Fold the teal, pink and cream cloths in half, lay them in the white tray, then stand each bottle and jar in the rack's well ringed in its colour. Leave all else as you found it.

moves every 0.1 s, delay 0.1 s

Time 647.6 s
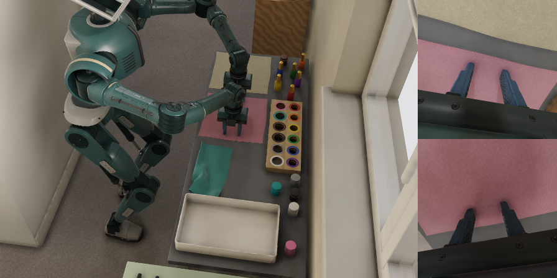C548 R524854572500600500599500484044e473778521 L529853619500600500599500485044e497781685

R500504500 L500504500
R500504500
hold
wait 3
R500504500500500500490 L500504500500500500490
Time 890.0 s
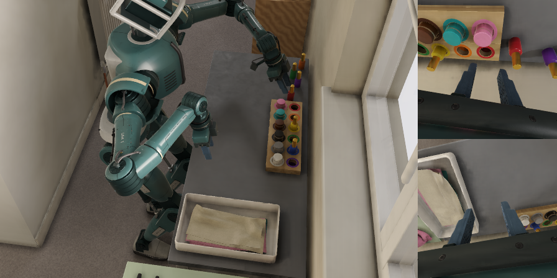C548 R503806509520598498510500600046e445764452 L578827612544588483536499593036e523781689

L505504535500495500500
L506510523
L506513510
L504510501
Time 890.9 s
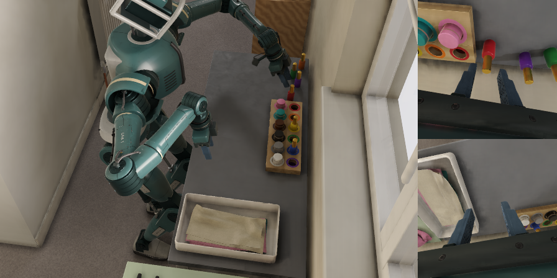C548 R503806509520598498510500600046e445764452 L581831621545588485532499595036e519782694

L505507499
L506509498
L506511498500500501500
L506511498
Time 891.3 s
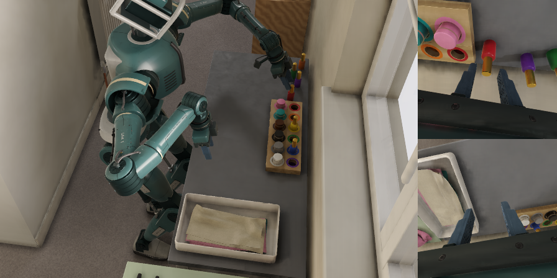C548 R503806509520598498510500600046e445764452 L584835621545588486531500595036e520783693

L505511498
L505510499e503502496
L505508499e502500498
L504505499
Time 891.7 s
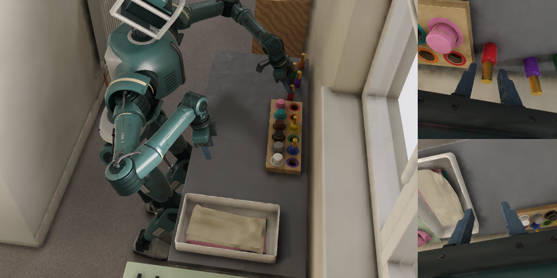C548 R503806509520598498510500600046e445764452 L586839620544589486531500595036e521785691

L501503499
hold
L500500500
hold
L500500500500500500464
hold
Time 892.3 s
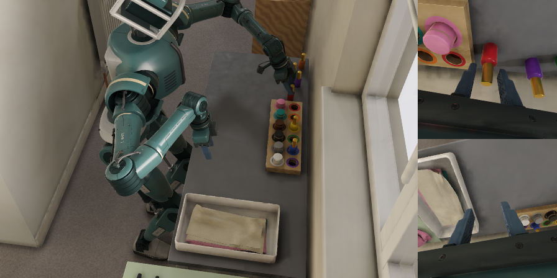C548 R503806509520598498510500600046e445764452 L586840620544589486531500595036e521785691

hold
hold
hold
hold
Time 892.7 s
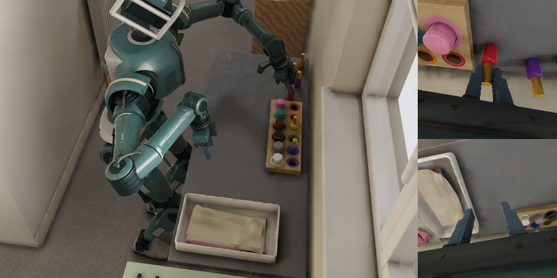C548 R503806509520598498510500600046e445764452 L586840620544589486531500595016e521785691

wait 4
L500499500
L500498500
L500497500
L500496500
L500495500
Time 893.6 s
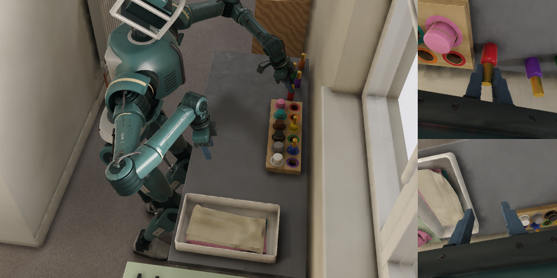C548 R503806509520598498510500600046e445764452 L586839620544589486531500595016e521785691

L500494500
L500493500
L500491500
L500489500
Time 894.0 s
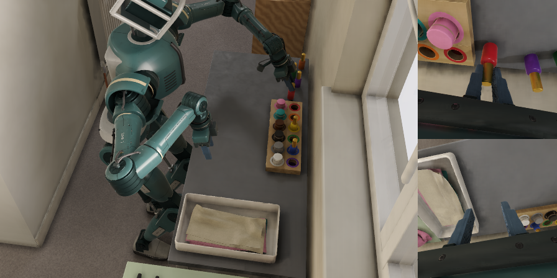C548 R503806509520598498510500600046e445764452 L586836620544589486531500595016e521783691

L500486499
L500482497
L500481493499501499500
L501487485
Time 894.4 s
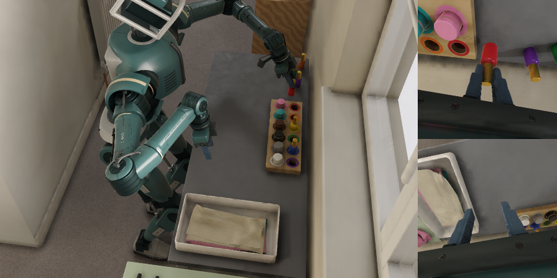C548 R503806509520598498510500600046e445764452 L586830619544588486531500595016e522781691

L502494478500502500500
L502498474
L502500474500502500500e513498481
L502503476
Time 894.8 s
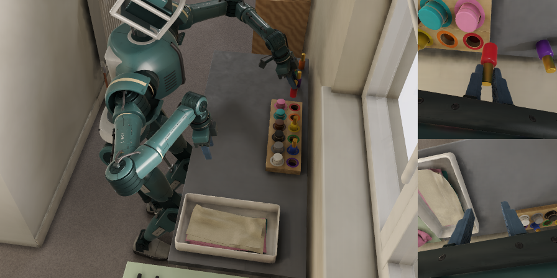C548 R503806509520598498510500600046e445764452 L587827610544588484533500594016e527781684

L502506478500502500500
L501510486
L500511495
L500507500
